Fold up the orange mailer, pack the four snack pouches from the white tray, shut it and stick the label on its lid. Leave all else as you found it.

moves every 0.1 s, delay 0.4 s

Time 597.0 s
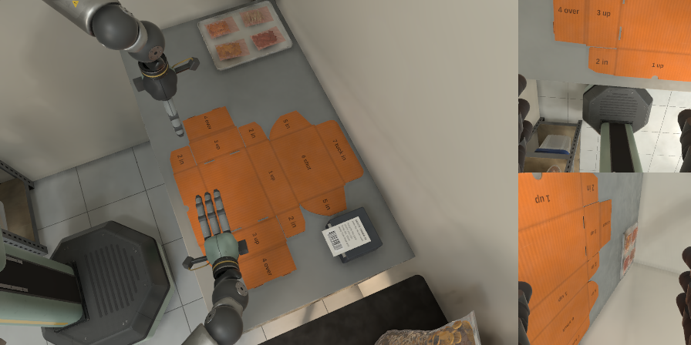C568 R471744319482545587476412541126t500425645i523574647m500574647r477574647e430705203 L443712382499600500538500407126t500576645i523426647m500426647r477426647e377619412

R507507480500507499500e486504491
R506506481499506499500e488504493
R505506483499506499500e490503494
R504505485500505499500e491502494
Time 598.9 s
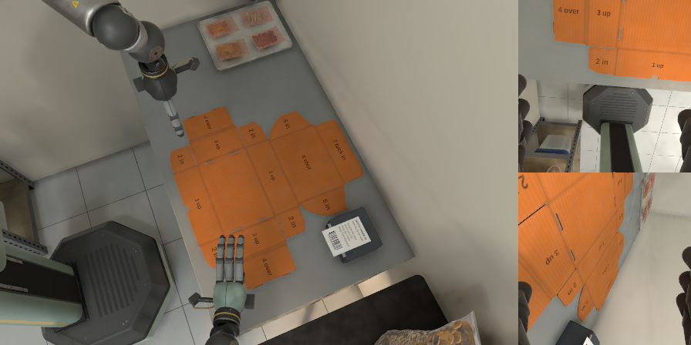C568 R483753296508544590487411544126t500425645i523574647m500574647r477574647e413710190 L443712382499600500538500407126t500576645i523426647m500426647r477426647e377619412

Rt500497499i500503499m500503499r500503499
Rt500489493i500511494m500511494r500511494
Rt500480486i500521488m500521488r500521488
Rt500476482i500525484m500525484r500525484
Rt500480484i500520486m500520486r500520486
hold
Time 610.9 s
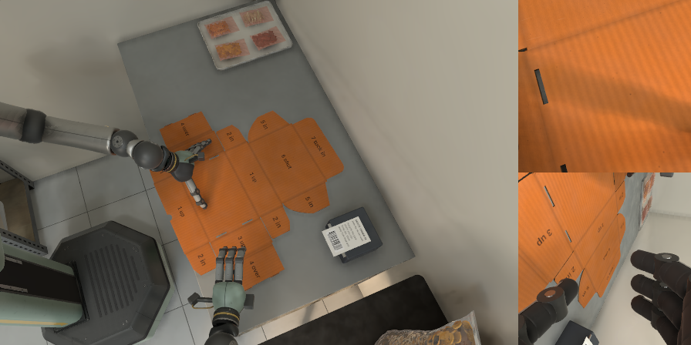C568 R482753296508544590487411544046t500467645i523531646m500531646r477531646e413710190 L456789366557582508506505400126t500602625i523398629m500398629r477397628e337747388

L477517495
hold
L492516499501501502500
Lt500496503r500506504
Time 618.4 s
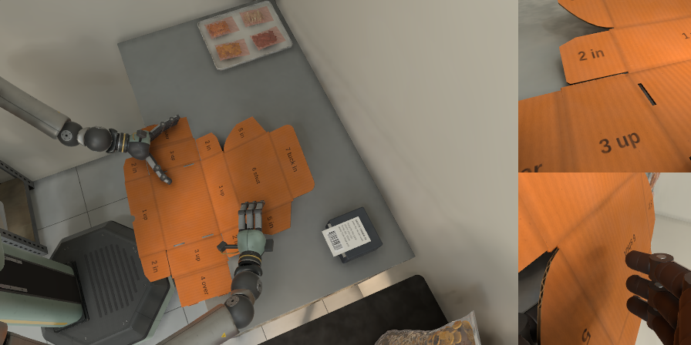C568 R495774333510533594471411534031t500476643i523524646m500524646r477525646e428725226 L433786387594535500497509400126t500603624i523398629m500398629r477398628e303728416

R483491495500493483500t500483504r500504501 Lt500499501
R482492495500493483500r500501500
R482494494500494483500t500497501i500501500m500501500
R481496494499494483500t500502500 Lr500501501
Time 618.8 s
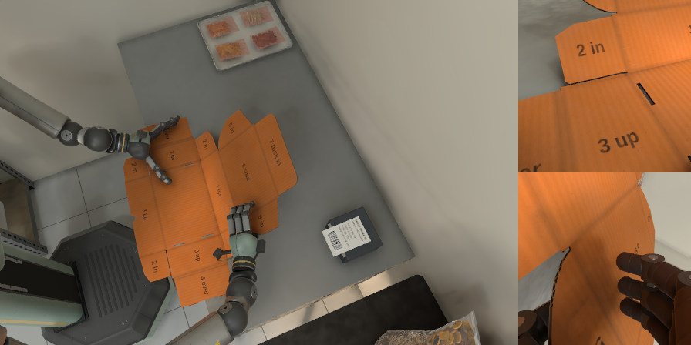C568 R489767331505524597447418523025t500479643i523521645m500521645r477522645e425724220 L433786386594535500496509400126t500602625i523398629m500398629r477397628e303728416

R482496494499494483500t500503499
R482497494499494483500t500506497i500497499m500497499r500497499
R482499494498494483500t500519495i500491498m500491498r500492498
R482500493497493483500t500531489i500485495m500485495r500486495
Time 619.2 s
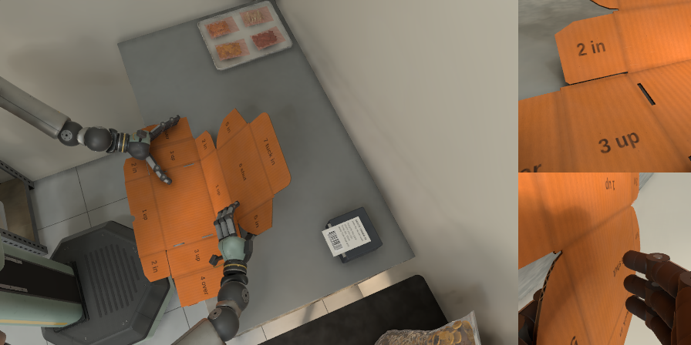C568 R482764329501523597426435516046t500461647i523525647m500525647r477526647e423722213 L433786386594535500496509400126t500603624i523398629m500398629r477397628e303728416

R483502493497493483500t500535486i500483494m500483494r500484495
R483503494498494483500t500524490i500489496m500489496r500490496 Lr500502501
R483504494497494483500t500492505i500510504m500510504r500509504
R483505493497493483500t500483508i500516505m500516505r500514505
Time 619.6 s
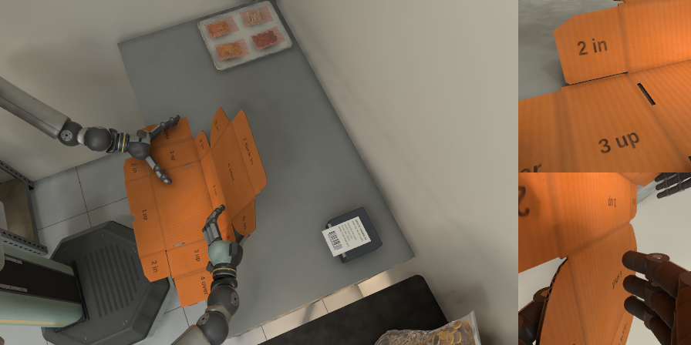C568 R474762326498524597410457509040t500465646i523523646m500523646r477523646e421720207 L433786386594535500496509400126t500603625i523398629m500398629r477397628e303728416

R484507493497493483500t500480508r500515505 Lt500498502
R485506494497494484500t500485504r500507501
R486506494497494483500t500494502i500501501m500501501r500499500
R486507494498494483500t500507498i500498500m500498500r500496499
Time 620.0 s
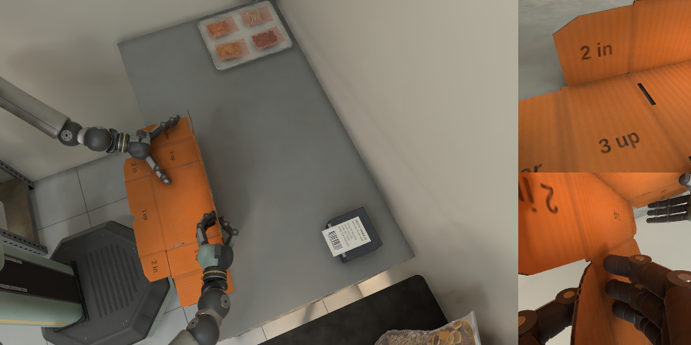C568 R467763324495527596402482500005t500487639i523509642m500509642r477513643e420716202 L433786387594535500496509400126t500603624i523398629m500398629r477398629e303728416

R486506495498493483500t500519495i500494499m500494499r500492498
R487508495498493483500t500529491i500490497m500490497r500489497 Lr500499500
R488509495498493483500t500529489i500489497m500489497r500488497
R489510495498493484500t500499500i500503501m500503501r500503501
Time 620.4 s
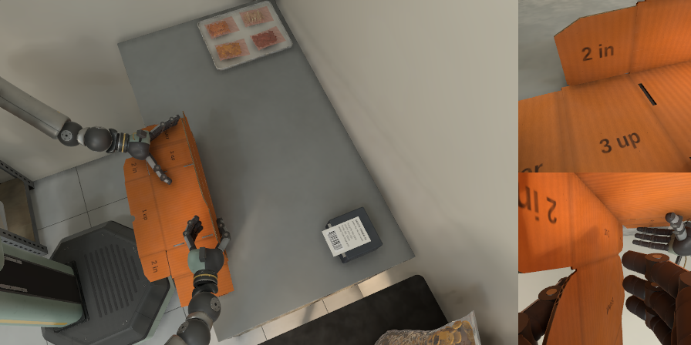C568 R461765321494532594401507491041t500466647i523524646m500524646r477526647e419713198 L433786387594535500497509400126t500603624i523398629m500398629r477398629e303728416

R490510495498493483500t500493503i500504502m500504502r500504502 Lt500497503
R492510495498493483500r500505502 Lr500501500
R492511495498492483500t500494503i500501501m500501501
R493511497498492484500
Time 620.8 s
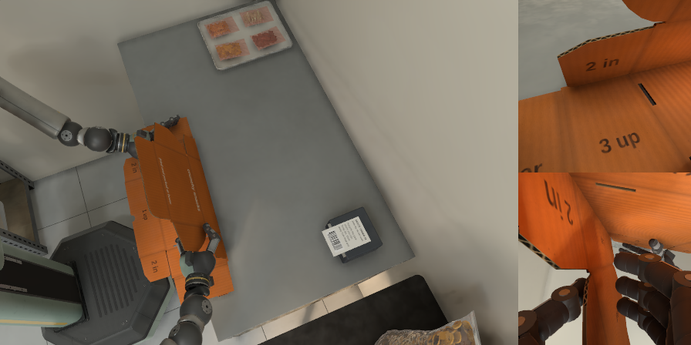C568 R455769318493536593407532480013t500485642i523515645m500515644r477515645e418711195 L433786387594535500496509400126t500603624i523398629m500398629r477397628e303728416

R494511497498492484500
R495510497498493485500 Lt500497502r500501500
R495510497498493486500t500503500
R496509498498495490500
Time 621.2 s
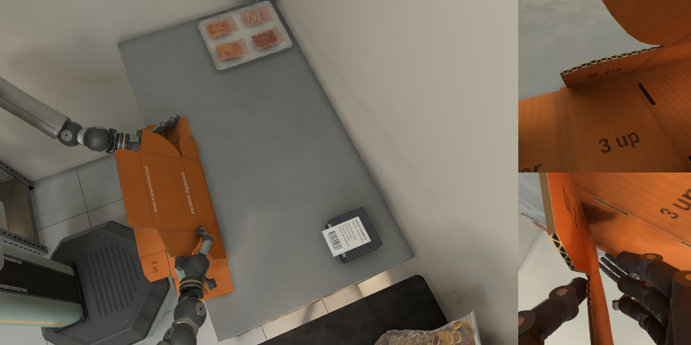C568 R451773316492540591421554470024t500477645i523519646m500519646r477519646e418709194 L433786386594535500496509400126t500603625i523398629m500398629r477397628e303728416

Rt500507499
R497504500499499500500t500509498
Rt500511497
Rt500512497
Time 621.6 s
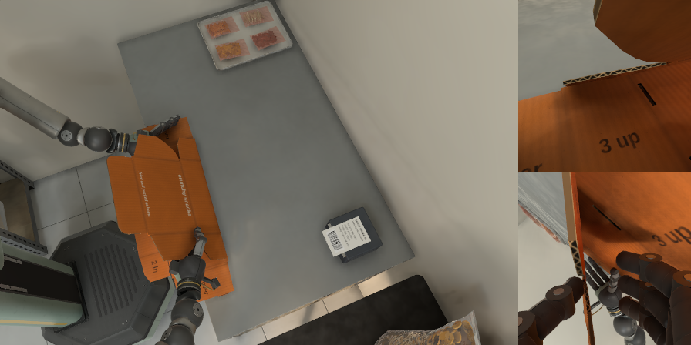C568 R450777315492543590440570461028t500473647i523519647m500519647r477519646e419709194 L433786387594535500497509400126t500603624i523398629m500398629r477398629e303728416

Rt500513496 Lr500499499
Rt500514496
Rt500515496 Lt500496503
Rt500515496
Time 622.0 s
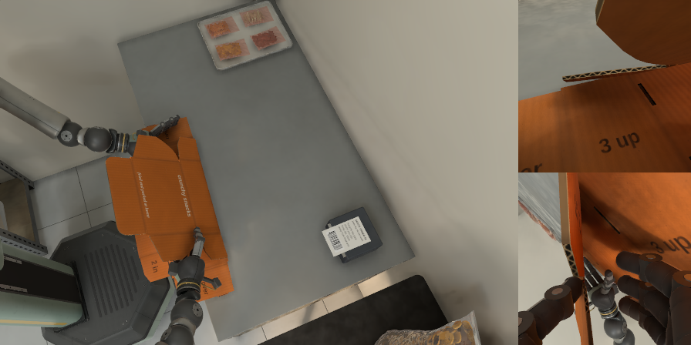C568 R449778315492544590444572460029t500472647i523519647m500519647r477519646e419709194 L433786387594535500497509400126t500603624i523398629m500398629r477398629e303728416

Rt500516495
Rt500516495
Rt500516495
Ri500501500m500501500r500501500
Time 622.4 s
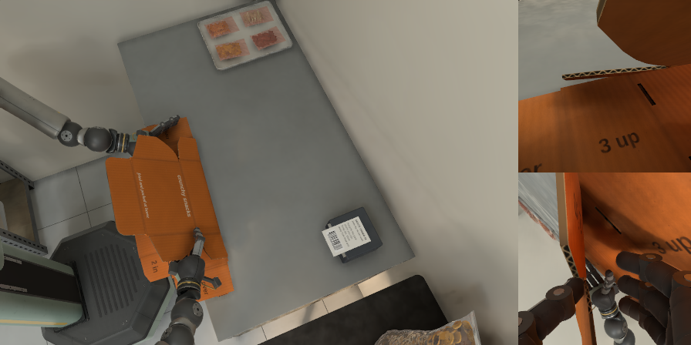C568 R449778315492544590444572460027t500474646i523519647m500519647r477519646e419709194 L433786386594535500496509400126t500603624i523398629m500398629r477398628e303728416

R498501499499502506500t500512495i500505500m500505500r500505500
R500497500500506513500t500507496i500508500m500508500r500508500
R502493502501508517500t500502496i500510500m500510500r500510500
R504490502501508518500t500499497
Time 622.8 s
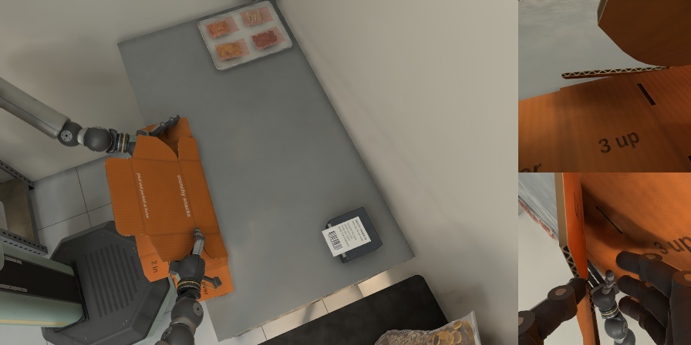C568 R450778315492544590444572460025t500476646i523519647m500519647r477519646e419709194 L433786386594535500496509400126t500603625i523398629m500398629r477397628e303728416

R507488495503509518500t500497498
R510489485504509517500t500494500
R513490471505509516500t500492502 Lt500497503
R516490460506509516500t500492502
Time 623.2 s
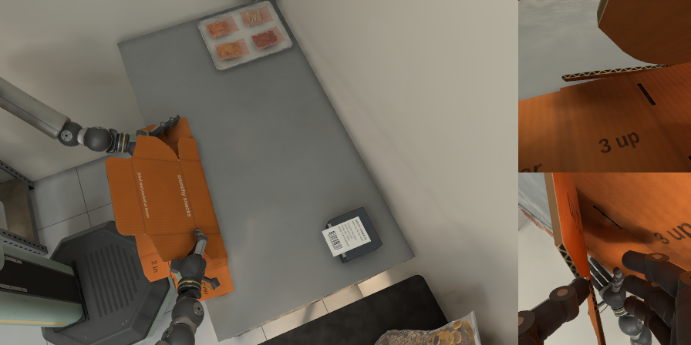C568 R450776316492542590431563464029t500479644i523525647m500525647r477525646e419709194 L433786387594534500496509400126t500603625i523398629m500398629r477397628e303728416

R513492458506509516500t500493502
R507494467505509515500t500496501
R501496476505509516500
R497497483505509516500t500500501
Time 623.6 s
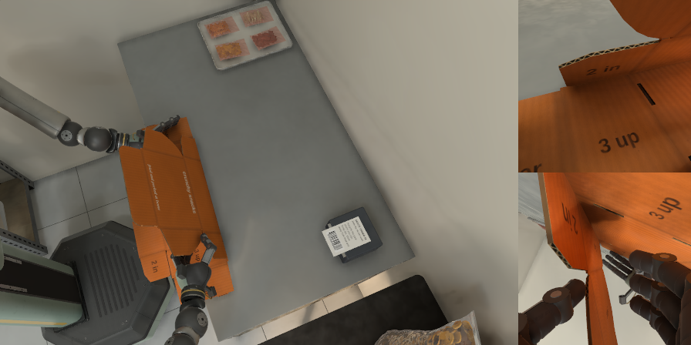C568 R454771310494536593414545477038t500474643i523530647m500530647r477530646e416707190 L433786386594535500496509400126t500602625i523398629m500398629r477397628e303728416

R494499488505508516500
R491500490505508517500
R490500492504509516500
R489500493504509516500
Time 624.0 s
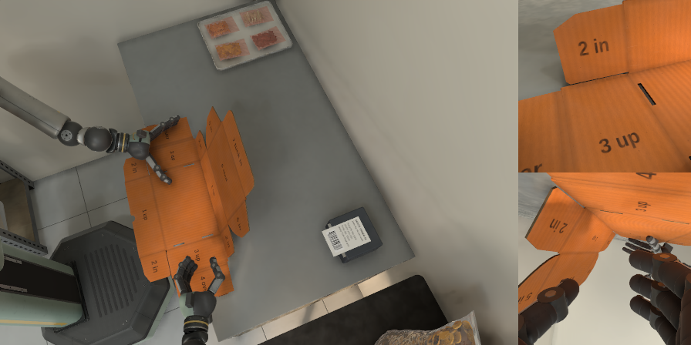C568 R458768294499528596403523492044t500468644i523530647m500530647r477530646e411701183 L433786387594535500496509400126t500603625i523398629m500398629r477398628e303728416

R489499494504508516500
R489500494504508516500
R488500494504509516500
R488500495504509516500
